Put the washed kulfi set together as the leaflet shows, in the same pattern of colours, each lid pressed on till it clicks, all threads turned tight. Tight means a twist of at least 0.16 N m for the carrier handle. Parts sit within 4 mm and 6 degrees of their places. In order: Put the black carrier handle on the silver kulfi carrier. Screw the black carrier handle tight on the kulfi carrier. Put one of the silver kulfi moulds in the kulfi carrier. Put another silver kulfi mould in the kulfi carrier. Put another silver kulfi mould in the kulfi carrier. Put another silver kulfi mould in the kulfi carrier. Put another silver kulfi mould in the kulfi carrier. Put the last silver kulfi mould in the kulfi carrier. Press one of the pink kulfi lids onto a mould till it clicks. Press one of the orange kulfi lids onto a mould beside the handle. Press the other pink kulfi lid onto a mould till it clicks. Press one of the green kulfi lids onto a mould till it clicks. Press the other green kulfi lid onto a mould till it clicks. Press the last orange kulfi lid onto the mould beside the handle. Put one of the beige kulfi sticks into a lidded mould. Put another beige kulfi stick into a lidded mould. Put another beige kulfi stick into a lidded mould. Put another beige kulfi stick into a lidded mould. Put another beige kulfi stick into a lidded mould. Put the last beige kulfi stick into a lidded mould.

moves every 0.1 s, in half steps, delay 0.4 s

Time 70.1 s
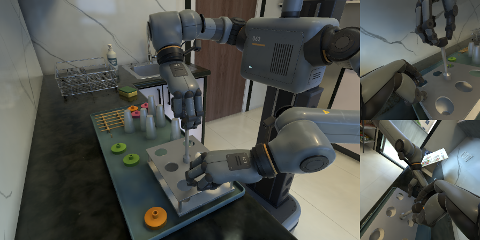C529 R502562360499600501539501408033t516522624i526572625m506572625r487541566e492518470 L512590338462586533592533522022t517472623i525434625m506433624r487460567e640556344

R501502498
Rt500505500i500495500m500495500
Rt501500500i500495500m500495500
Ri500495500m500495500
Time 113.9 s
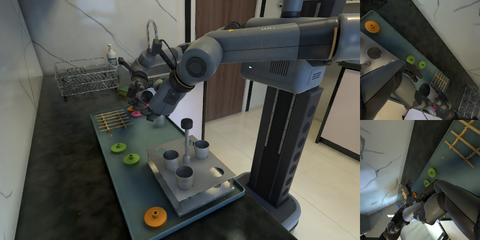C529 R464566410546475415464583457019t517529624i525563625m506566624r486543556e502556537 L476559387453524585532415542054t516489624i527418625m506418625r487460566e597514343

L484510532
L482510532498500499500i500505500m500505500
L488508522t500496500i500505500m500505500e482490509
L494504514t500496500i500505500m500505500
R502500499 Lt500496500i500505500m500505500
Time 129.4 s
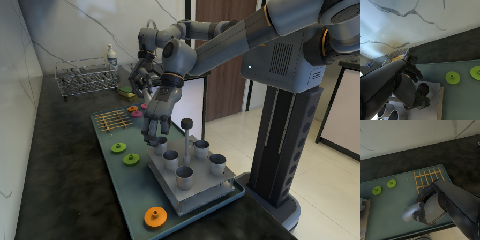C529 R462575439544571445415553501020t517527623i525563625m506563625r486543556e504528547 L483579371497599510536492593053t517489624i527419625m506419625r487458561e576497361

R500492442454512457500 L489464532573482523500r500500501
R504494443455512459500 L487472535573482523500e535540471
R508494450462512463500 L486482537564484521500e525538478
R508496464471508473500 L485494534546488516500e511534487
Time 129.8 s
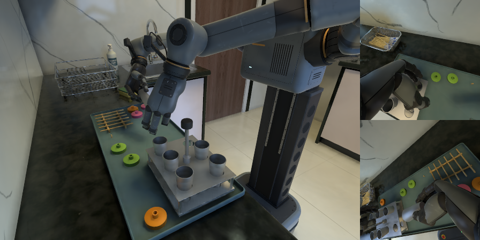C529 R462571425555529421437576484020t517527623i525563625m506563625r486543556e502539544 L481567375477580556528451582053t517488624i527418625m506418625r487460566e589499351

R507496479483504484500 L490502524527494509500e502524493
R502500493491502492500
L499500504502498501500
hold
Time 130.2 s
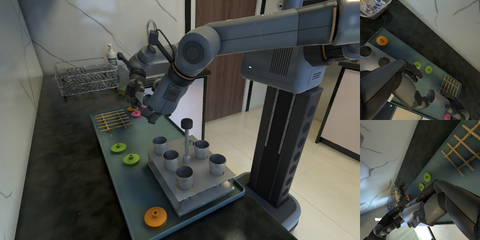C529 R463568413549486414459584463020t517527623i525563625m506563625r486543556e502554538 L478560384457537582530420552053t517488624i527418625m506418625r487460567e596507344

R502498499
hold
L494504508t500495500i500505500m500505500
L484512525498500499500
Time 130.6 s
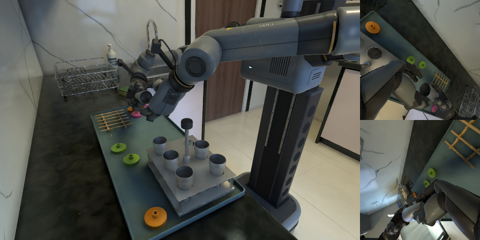C529 R463567410546474415465583456020t517527623i525563625m506563625r486543556e503559536 L476559387453525585532415543053t517488624i527418625m506418625r487460567e596510344

L480514533t500495500i500505500m500505500
L484512530t500496500i500505500m500505500
L491506519t500496500i500505500m500505500
L498502507t500496500i500505500m500505500
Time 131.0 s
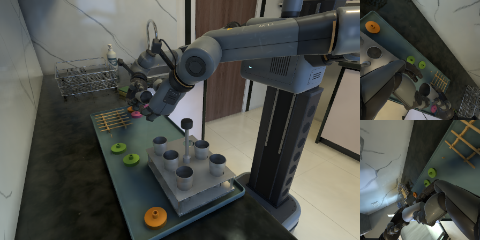C529 R463567410546475415465583456020t517527623i525563625m506563625r486543556e503559536 L476560388453525585532415543052t517488624i527419625m506419625r487460567e596510344

Lt500496500i500505500m500505500
Lt500501500i500505500m500506500
Lt500499500i500501500m500501500
Rt500515496i499491497 Lt501492499i500502500m500503499r500500499
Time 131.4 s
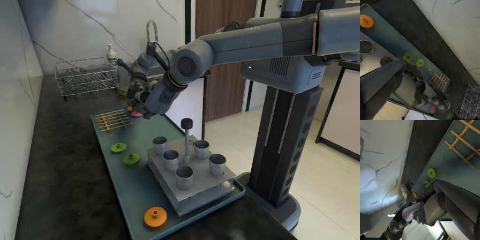C529 R463567410546475415465583456020t517527623i525563625m506563625r486543556e503559536 L472562394453526584531416544039t517482624i526426625m506426625r487460567e591510346

Lt501484497i500504499m500504498r500500497
Rt500508499i500496499m500496499 Lt501482496i500506498m500507497
R501500502t501500500i500501500m500499500 Li499507498r500500497
Rt500499500m500501500 Lt502484497i499509498m500510497r500500497
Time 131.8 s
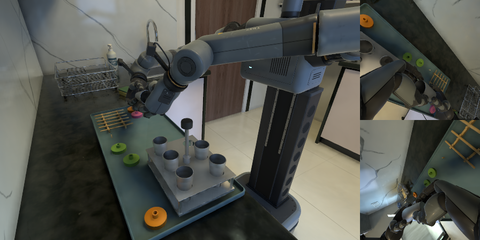C529 R463567410546475415465583456019t517527623i525563625m506563625r486543556e503559536 L472562394453526584531416544036t517483624i526430625m506430625r487460567e591510346

Rt500499500i500502500m500502500 Lr500500497
Rt500498500i500502500m500502500 Lr500500497
Rt500498500i500503500m500503500 Lt501484497r500500497
R493502512502500501500t500492500i501510500m500509500r500499504 L504498493498500499500
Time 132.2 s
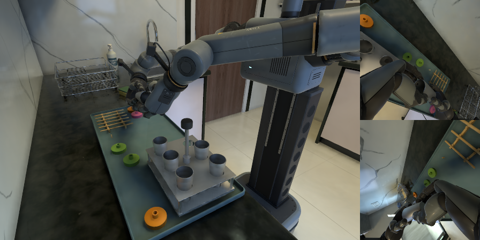C529 R463567410546475415465583456021t517526624i525564625m506564625r486543556e503559536 L472562394453526584531416544033t516479623i526429624m506429625r487460564e591510346

R483508534505500503500t500491500i501511500m500511500r500499505 L511492480493502498500r500499497
R477514557518500513500t500494500r500500506 L521488473480508497500
R480516576541496528500r500499506 L532488474463516494500
R486514587557494538500r500499505 L540490480452522491500r500499499
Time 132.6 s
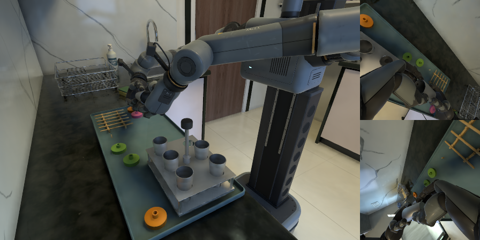C529 R463567410546475415465583456026t517524624i525566625m506566625r486543556e503559536 L472562394453526584531416544033t517479623i526430624m506429625r487460560e591510346

R489516591562494542500 L545494483445526491500e510454512
R490518588564494542500r500499502 L546498487445526491500e510454514
R491520586564496542500 L547500489445526491500e510458514
R493522585564496542500 L547504489445526489500
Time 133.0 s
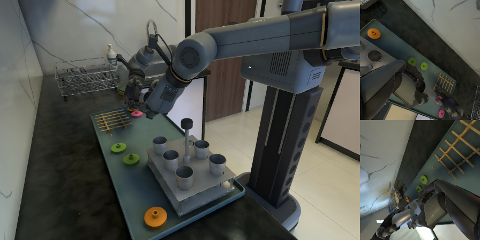C529 R459570421548494413456585470044t517517624i526577625m506577625r487542563e504551543 L477561389459540582532422554033t517479624i526430624m506429625r487459557e594507346

R497524584564494542500 L546506493445526489500
R499526584565494544500 L547510497445526491500
R499532584565494544500 L545514497445526491500
R500536579564494542500 L543518498445524491500e492474517
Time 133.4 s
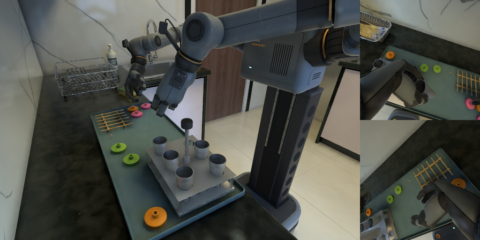C529 R456576442545548425432573506044t517517624i526577625m506577625r487540566e507530550 L487562385477573565540447574033t517479624i526430624m506430625r487458557e596497348

R499542575564496540500 L537526500448524492500e485478519
R500544558554496534500 L526530503460518493500
R502544535538496524500 L511530503476510495500
R501534516523498514500 L504522501487506498500
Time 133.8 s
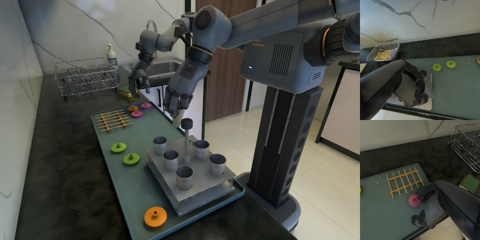C529 R455583461525588460413538531044t517517624i526577625m506577625r487540566e510519552 L498564382493595532553477581033t517479624i526430624m506430625r487458557e597492351

L502512499
R502502499502500501500
hold
hold
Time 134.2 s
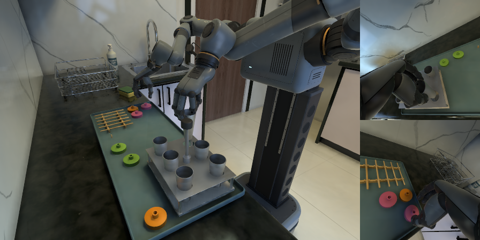C529 R454592476502600497407502536044t517517624i526577625m506577625r487540566e509525552 L504570381500600502563498577033t517479624i526430624m506430625r487458557e593489354

hold
R500502500
L500500500
hold
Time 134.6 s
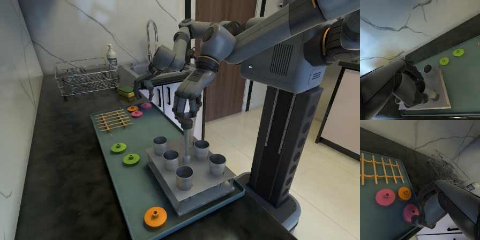C529 R454594476499600502407498536044t517517624i526577625m506577625r487540566e508528551 L504572381500600500564500577033t517479624i526430624m506430625r487458557e593489354

hold
R501518498t500505500i499494500m500494500 L500520500502500499500t500485497i500507499m500507498r500499500
R501534498498498501500 L501540502504500499500t500486497i500506499
R501532498t500505500i499494500m500494500 L498548501t500487498m500506498
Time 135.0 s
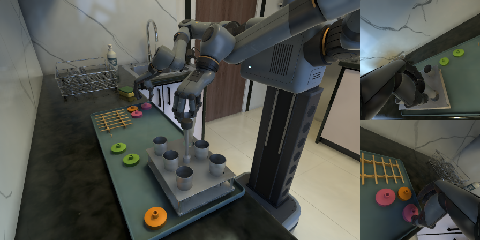C529 R454594476499600502407498536044t517517624i526577625m506577625r487540566e508528551 L504572381500600500564500577033t517479624i526430624m506430625r487458557e593489354

R499522498t500505500i499494500m500494500 L498546501t501488498
R500512500t500504500i499494500m500494500 L501538502t501489498i500506499e487514499
Rt500504500i499493500m500494500 L502530501i500505499e490510501
Rt500505500i499493500m500494500 L502520499e494508500
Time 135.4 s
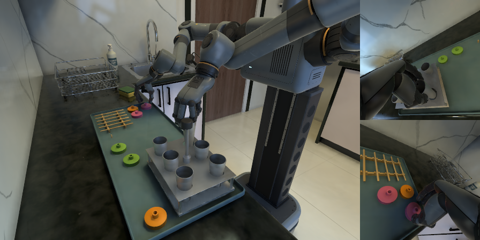C529 R454599476499600501406499535035t517520624i526572625m506572625r487540566e507530551 L504577381501600502564498577033t516479623i526430625m506429625r486457557e591491353

Rt500505500i499493500m500494500 L500512500t501489498
Rt500500499i499493499m500494499 L500506500m500506499
Ri499493499m500493499
Rt500498500i499493500m500494500
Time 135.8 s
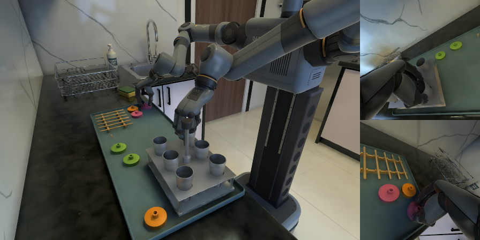C529 R454601476499600501406499535024t517525624i525565625m506566625r487540566e507532551 L504585382501600502564498577034t516480624i526430625m506429625r486457557e588495353

Rm500495500 L500502500
Rm500495500
Rt500504500i500498499m500499499
Rt501509498i500496498m500497498r500501498
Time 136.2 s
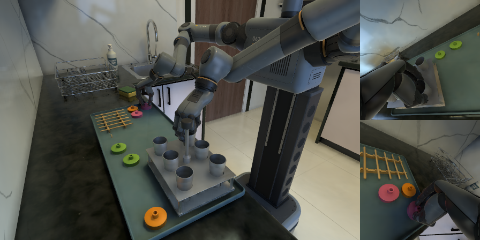C529 R454601476499600501406499535015t517526623i524557625m506558625r487540566e507532551 L504586382501600502564498577034t516480623i526430625m506429625r486457557e588496353

Rt501511498i500495498m500497498r500500497
Rm500496499
Rt500505499m500497499r500500497
R499498498r500500497 Lt501492499i500504499m500504499
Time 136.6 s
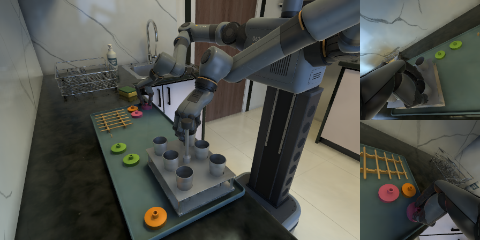C529 R454601476499600501406499535011t517526624i524553625m506554624r487540566e507532551 L504586382501600502564498577034t516480623i526430625m506429625r486457557e588496353

R504484491 Lt500497500i500501500m500501500
R506468477501496502500r500500497 L500500500t500501500i500499500m500499500
R513462451500492500500 Lt500501500
R519462428500490500500 Lt500502500i500498500m500498500
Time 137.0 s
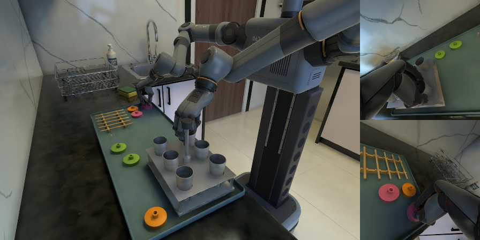C529 R454601476499600501406499535006t517529623i524552624m506553624r487540563e507532551 L504586382501600502564498577034t516480623i526430625m506429625r486457557e588496353

R523464414502488499500r500501499e462542447 Lt500502500i500497500m500497500
R525468407502486499500e458538435 L499494498t500505500i501493500m500493500r500501501
R525470405500486500500 L500468500500502500500t500507500i501491500m500491500r500501505
R525472407500486500500r500501499 L501436498500506500500t500505500r500503507
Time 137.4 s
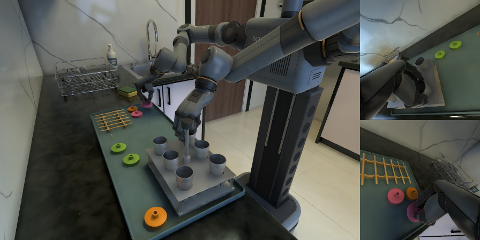C529 R456594468499600501405498532006t517529623i524551624m506553624r487540560e505534549 L504586382501600502564498577037t516482624i526428625m506428625r486457557e588496353

R525472407500486500500 L508406491500516500500m500496499r500502507e555458495
R527474407498486501500 L517390479500528500500r500501505e579456492
R527474407498486501500 L528388461500534500500r500500503e602468485
R527476407500488500500 L540400443500534500500r500500502e613486482
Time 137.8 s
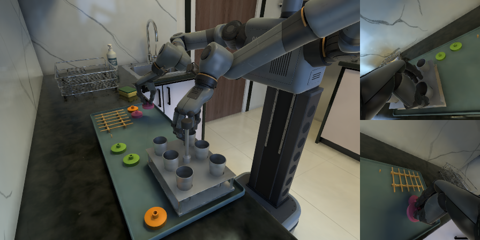C529 R461587448499600501402498522006t517529623i524551624m506553624r487541559e497543535 L504582381501600502565498576050t516487624i527421625m506420625r487458559e589495353

R527478405500488500500 L551420425501532502500t501500500e619504480
R527478405500486500500 L559440410500532500500e620520484
R527478407498486501500t501507499 L565462402500534500500e614532490
R527480407498486501500t501508498m500497498r500501499 L569480399500534500500e605540497
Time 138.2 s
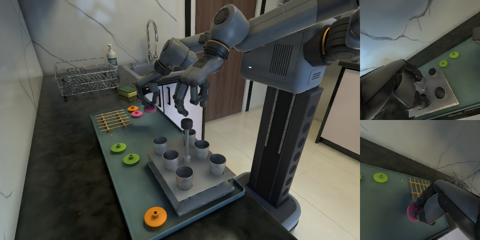C529 R467582428499600501401499512006t517529623i524551624m506553624r487542558e491548517 L508559375501600501579498561054t516489624i527418625m506418624r487460566e605487351

R525482405498486501500i500496498m500496498 L570500397500534500500e590540503
R525482405500488500500i500496499 L570518397499534498500
R525484405500488500500r500500499 L567534400499534498500
R525486405498486501500 L564550405500534500500
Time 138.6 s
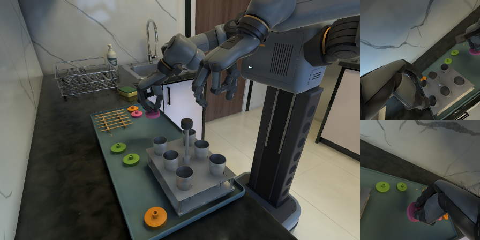C529 R472577407499600501400499502006t517529623i524551624m506553624r487542558e488548497 L521547355500600502592500539054t517489624i527418625m506418624r487460567e631490347

R524490410498486501500i500495498 L557568417498534501500
R524496416498488501500e526480432 L547582430498532501500
R516508441498492501500 L528578454498526501500
R507518467498494501500 L513562480498520501500
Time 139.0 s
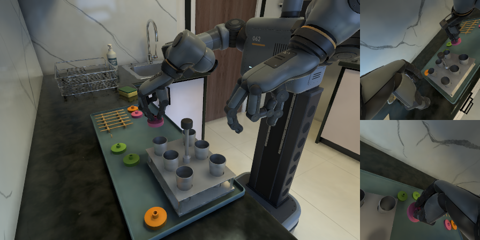C529 R478574386499600502400499493006t517530623i524551625m506553624r486543557e491545478 L536552333500600502599500515054t517489624i527418625m506418624r487460567e649499348

R501514487 L505534494
Rt501505499i500498499m500498499 L501510502
Rr500500501
R501500502
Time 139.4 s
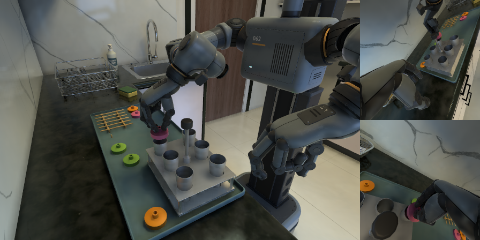C529 R482574370499600502401499485005t517530623i524551624m506552624r486543556e496541464 L545568319499600502600501494054t517489624i527418625m506418624r487460567e651502348

Rt500505499i500497499
hold
R499502502499500496500
R499508504500500492500 L500498500500502500500
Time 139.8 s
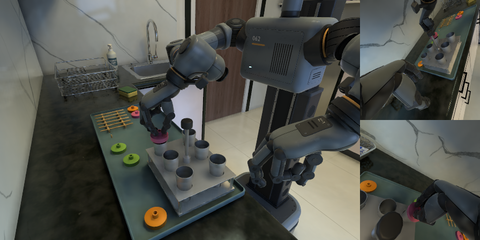C529 R482575370499600501401499484006t517529623i524551624m506553624r486543557e497542463 L545571320500600501600500491054t517489624i527418625m506418624r487460567e650503347

R499514502500500492500
R498518501
R498520501
R501520502
